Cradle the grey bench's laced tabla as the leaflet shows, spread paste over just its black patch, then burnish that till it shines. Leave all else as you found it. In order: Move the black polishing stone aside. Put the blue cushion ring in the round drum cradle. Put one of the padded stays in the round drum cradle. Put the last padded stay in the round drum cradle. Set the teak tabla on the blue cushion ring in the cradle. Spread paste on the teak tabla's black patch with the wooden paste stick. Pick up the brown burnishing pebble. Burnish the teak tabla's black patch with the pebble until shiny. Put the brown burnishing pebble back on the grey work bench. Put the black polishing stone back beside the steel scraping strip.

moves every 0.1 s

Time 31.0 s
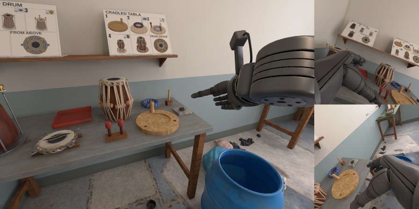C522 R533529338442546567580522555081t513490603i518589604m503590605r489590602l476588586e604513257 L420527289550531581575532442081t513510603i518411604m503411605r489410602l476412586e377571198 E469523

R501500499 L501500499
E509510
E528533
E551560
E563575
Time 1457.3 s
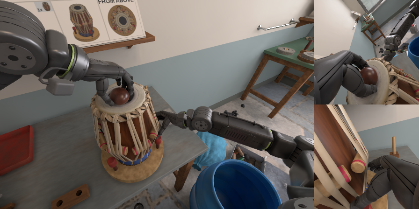C542 R494609336424557469462499592081t513489603i518589604m503590605r490590602l476588585e603586292 L474553316510599510430515430042t512488604i518435605m503432605r489437602l476439592e390545273 E486543

L499502499
L514502514
L521502520t502467491
L512503511
L495502494
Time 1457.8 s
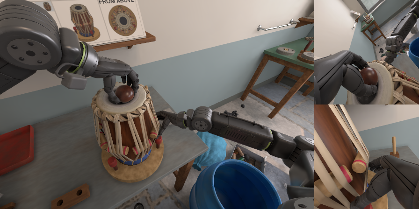C542 R494609336424557469462499592081t513489603i518589604m503590605r490590602l476588585e603586293 L478553320510599510430514430042t511489604i518436605m503433605r489437602l476439592e394545276 E486543

L484502484
L484502484t503466490i499517496
L495502495
L510502510
L515502515
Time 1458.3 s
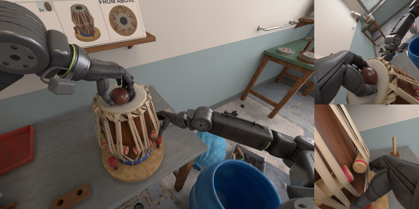C542 R494609336424557469462499592081t513489603i518590604m503590605r490590602l476588585e603586293 L476553318510599510430515430042t512489604i518436605m503433605r490438602l476439592e391545274 E486543

L511502509
L503502501
hold
hold
hold
L499501499
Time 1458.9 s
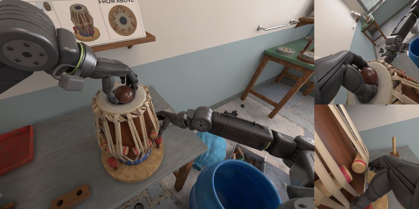C542 R494609336424557469462499592081t513489603i518589604m503590605r490590602l476588585e603586293 L478553320510599510430514430042t512489604i518436605m503433605r489438602l476439592e393545276 E486543

Lt502474494i499513497m501509498r501504499e499496498
Lt501491499i500504499m500503499r500501500
Lt500501500i500499500m500499500r500499500l500499500
Li500499500r500498500l500498500
Lt499502500i500499500m500498500r500498500l500497500
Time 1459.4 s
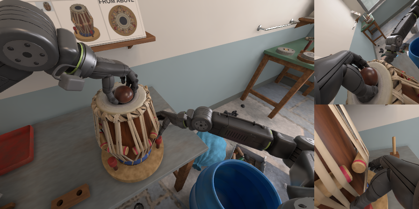C542 R494609336424557469462499592081t513489603i518589604m503590605r490590602l476588585e603586293 L478553320510599510430514430046t513491604i518434605m503431605r489436602l476437592e393544275 E486543

Lt500502500i500498500m500498500r500497500l500497500
Lt500506499i500495500m500494500r500493500l500493500
Lt500506500i500493500m500493500r500492500l500489500
L500499498t500503500i500495500m500496500
Lm500501500
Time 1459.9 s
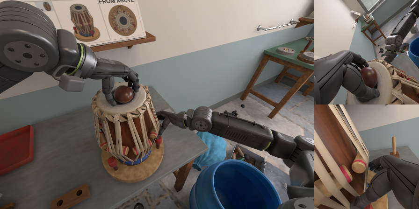C542 R494609336424557469462499592081t513489603i518589604m503590605r490590602l476588585e603586292 L478553320510599510430514430058t512496604i518427605m503425605r489427602l476425592e393544275 E486543

Lt500498500
Lr500499500
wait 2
L499498500e500496499
L498497502e498493497
hold
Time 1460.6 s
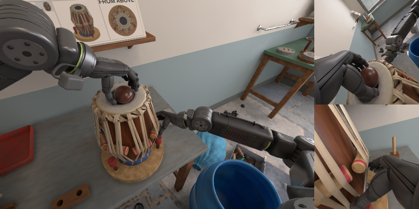C542 R494609336424557469462499592081t513489603i518589604m503590605r490590602l476588585e603586292 L478553320510599510430514430055t512495604i518427605m503427605r489426602l476425592e392543275 E486543

hold
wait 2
Lt500494500i500505500m500505500r500505500l501504500
hold
Lt500494500i500505500m500505500r500505500l500504500
Lt500500501i500505500m500505500r500505500l500503500
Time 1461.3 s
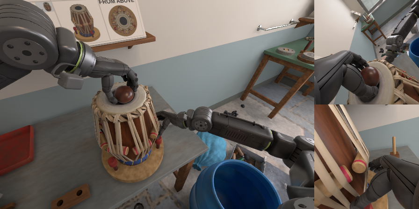C542 R494609336424557469462499592081t513489603i518589604m503590605r490590602l476588585e603586292 L477553320510599510430514430047t512491604i518432605m503431605r489431602l477429592e392542274 E486543

Lt500501500i500505500m501500500r500505500l500504500
Li500505500r500505500l500504500
Lt501487499m500502500r500504500l500505500
Lt502473496i499510499m500507499
Lt503464491i499516497m500510498
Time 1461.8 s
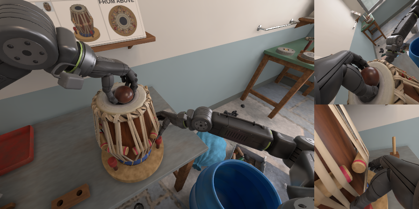C542 R494609336424557469462499592081t513489603i518589604m503590605r490590602l476588585e603586292 L477553320510599510430514430044t513490604i518434606m503432605r489437602l477436592e392542274 E486543

Lt503467491i499517496
Lt502467490i500520495m500513497r500503500l500502500
Lr501505499
hold
Lt501475494i499515497m501510498
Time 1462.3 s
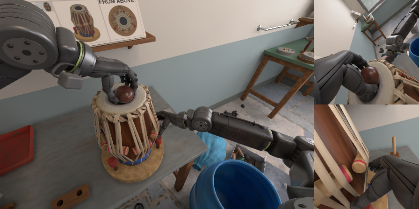C542 R494609336424557469462499592081t513489603i518589604m503590605r490590602l476588585e603586292 L477553320510599510430514430042t513488605i519434605m503432605r490439602l477438592e392542274 E486543

Lt500477495i499514498r500503500
Lr500502500
Lm500509498
L499502499
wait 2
L494502493t501473494i499516497m500510498r500503499
L485502484t501470492i499518496m500511497r500504499
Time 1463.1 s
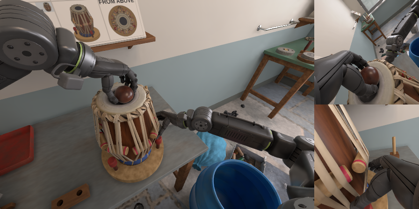C542 R494609336424557469462499592081t513489603i518589604m503590605r490590602l476588585e603586293 L477553320510599510430514430043t513488605i518434606m503432605r489438602l477438592e392542274 E486543

L484502483t502467490i499520495m501513497
L494502492
L508502506
L521503519
Lt502466490i498518496m500511497
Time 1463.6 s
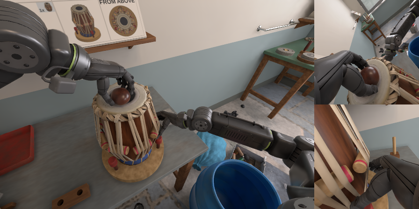C542 R494609336424557469462499593081t513489603i518590604m503590605r490590602l476588585e603586293 L477553319510599510430514430042t513489604i519435605m504433605r489439602l477438592e392543274 E486543

L502502501
L486502485
L478502478
L486502486
L503502502
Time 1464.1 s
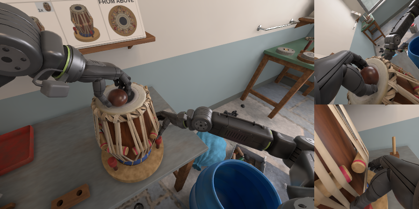C542 R494609336424557469462499592081t513489603i518589604m503590605r490590602l476588585e603586292 L474553317510599511430515430042t513488604i517434605m503432605r489439602l477438592e388543270 E486543

L515503514
L517503516
L507503506
L491502490
L485502484
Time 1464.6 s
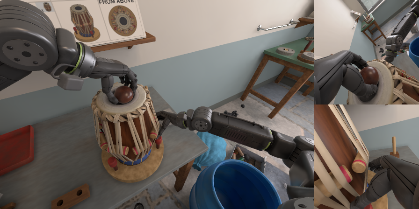C542 R494609336424557469462499592081t513489603i518589604m503590605r490590602l476588585e603586293 L477553319510599510430514430042t513488604i517434605m503432605r489439602l477438592e391543274 E486543

L488503487
L501503499
L514502513t501467491i500520496m501512498
L516502515
L507503506
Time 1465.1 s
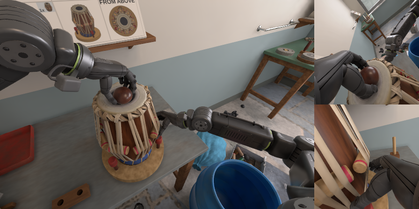C542 R494609336424557469462499593081t513489603i518590604m503590605r490590602l476588585e603586293 L477553320510599510430514430042t512489604i518435605m504433605r489439602l477438592e393543275 E486543

L493503491
L480503479
hold
L497502497
L513502512
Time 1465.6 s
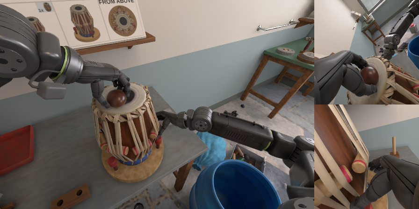C542 R494609336424557469462499592081t513489603i518589604m503590605r490590602l476588585e603586293 L474553316510599511430515430042t511488604i519434605m504432605r489438602l477438592e389544271 E486543

L521502520
L514502513
L497502496
L485502484
L483503482
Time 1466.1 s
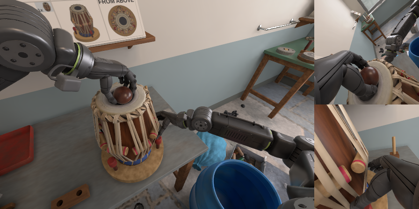C542 R494609336424557469462499592081t513489603i518589604m503590605r490590602l476588585e602586292 L476553318510599510430514430042t511488605i519435605m504432605r489439602l477438592e391544273 E486543

L493502492
L508502508t504466490i498518496r501504499
L515503514
hold
L505502503
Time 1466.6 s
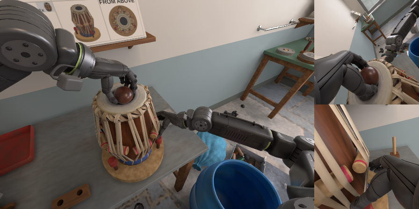C542 R494609336424557469462499592081t513489603i518589604m503590605r490590602l476588585e603586293 L478553320510599510430514430043t512489605i518435605m504433605r489439602l477438592e393544275 E486543

hold
hold
L495502493
L486503484
L485503483499500501500
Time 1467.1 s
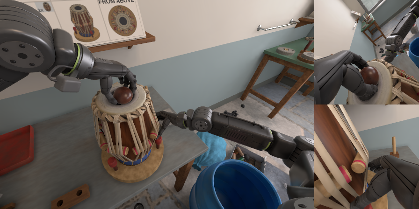C542 R494609336424557469462499592081t513489603i518589604m503590605r490590602l476588585e603586292 L476553318510599510430515430042t512488605i518434605m504432605r489439602l477438592e391544273 E486543

L494503492
L508502507
L520502519
L517503516
L502503500
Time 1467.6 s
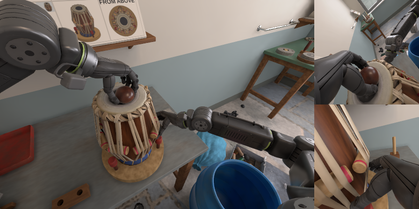C542 R494609336424557469462499592081t513489603i518589604m503590605r490590602l476588585e603586293 L479553321509599509430513430042t513488605i518434605m504432605r489439602l477438592e394544277 E486543

L486503485
L479503478
L486502486
L503502502
L514503513
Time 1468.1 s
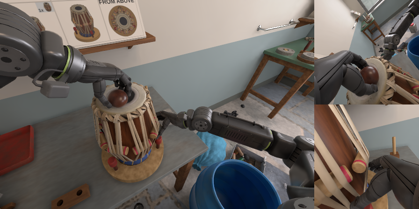C542 R494609336424557469462499592081t513489603i518589604m503590605r490590602l476588585e603586293 L475553317510599510430514430042t513488604i518434605m504432605r489439602l477438592e390545273 E486543

L516503515
L506503505
L491503490t501467490i499519496r501503500
L485503484
L489503488
